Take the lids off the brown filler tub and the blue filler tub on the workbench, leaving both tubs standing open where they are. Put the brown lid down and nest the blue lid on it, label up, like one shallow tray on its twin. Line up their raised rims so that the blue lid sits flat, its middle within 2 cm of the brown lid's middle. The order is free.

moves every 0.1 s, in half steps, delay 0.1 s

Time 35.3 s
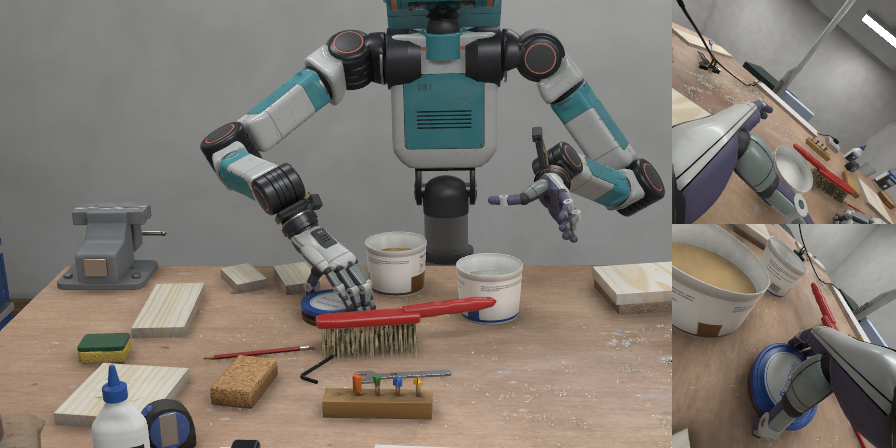C518 R493669664500600500581500441093t516485620i522613613m504615617r487614614l471606596e440622751 L572635674419522445444500583093t515537605i522370599m504368603r487368599l468376577e648656776

R503502497t500487492i500511491m500510492r500510493l500508493 L501500499
Rt496488493i500509493m500508493r500510493l500508493
Rt499494496i500504497m500504497r500506496l499506495
R499498501t500498498i500499501m500500501r500501499
Ri500498502m500498502r500499501
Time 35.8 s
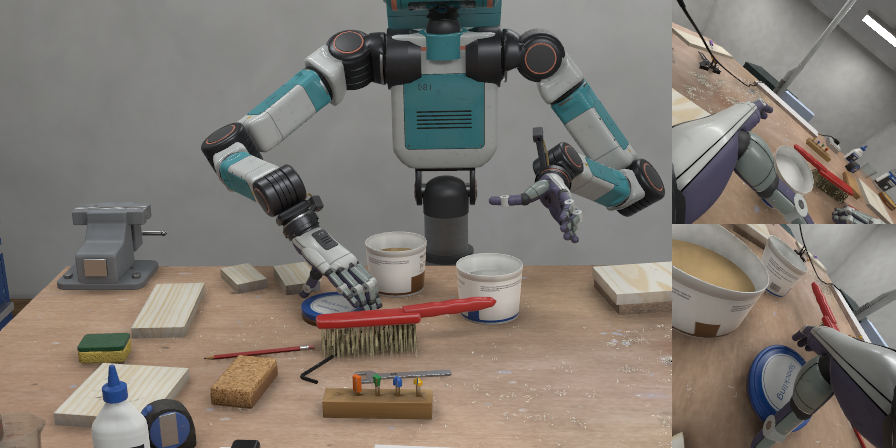C518 R493670663500600500581500441093t514472613i522623606m504625610r487625606l470616587e441623750 L572635673420522445443500582093t515537605i522370599m504368603r487368599l468376577e648656776

R498488504i500498502r500498502
R500470503r500498502
R500448506
R501428510
R501412518
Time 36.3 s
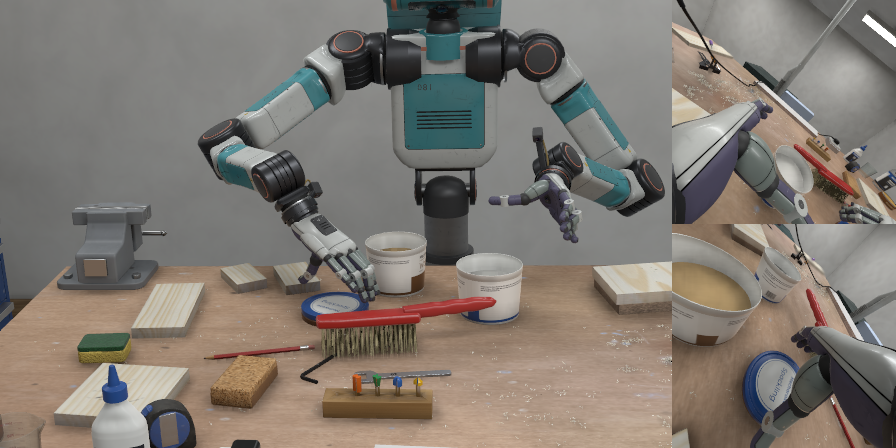C518 R493659665500600500581500441093t515472612i521621608m504623611r487623608l470617586e439619750 L572635673420522445443500582093t515537605i522370599m504368603r487368599l468376577e648656776

R502404528
R505406537
R505416540
R503432535
R501450527
